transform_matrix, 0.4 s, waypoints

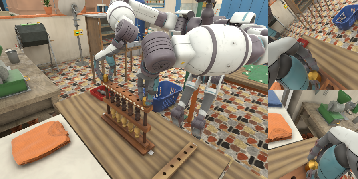R 788 -227 284, 0 1 -100, 50 -87 -1, 22, tips 21 36 153, 34 78 155, 8 78 154. L 819 73 284, 1 -1 -100, 53 85 -1, 21, tips 21 -37 152, 34 -78 154, 8 -78 153. Base. Camera 1247 396 623, -65 -59 -49, -67 74 0
right matrix: 0.869 0.495 0.002 0.788 0.495 -0.869 0.011 -0.227 0.007 -0.008 -1.000 0.284; gripper: 0.022; thumb: 0.021 0.036 0.153; index: 0.034 0.078 0.155; middle: 0.008 0.078 0.154
left matrix: -0.847 0.532 0.006 0.819 0.532 0.847 -0.015 0.073 -0.013 -0.009 -1.000 0.284; gripper: 0.021; thumb: 0.021 -0.037 0.152; index: 0.034 -0.078 0.154; middle: 0.008 -0.078 0.153
base: 0.000 0.000 0.000

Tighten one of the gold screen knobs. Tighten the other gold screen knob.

right matrix: 0.999 -0.040 -0.004 0.788 -0.040 -0.999 -0.005 -0.227 -0.004 0.005 -1.000 0.283; gripper: 0.009; index: 0.034 0.079 0.155; middle: 0.008 0.079 0.153
left matrix: -0.434 0.901 0.000 0.818 0.901 0.434 0.004 0.072 0.004 0.002 -1.000 0.284; gripper: 0.009; thumb: 0.021 -0.036 0.152; index: 0.034 -0.078 0.155
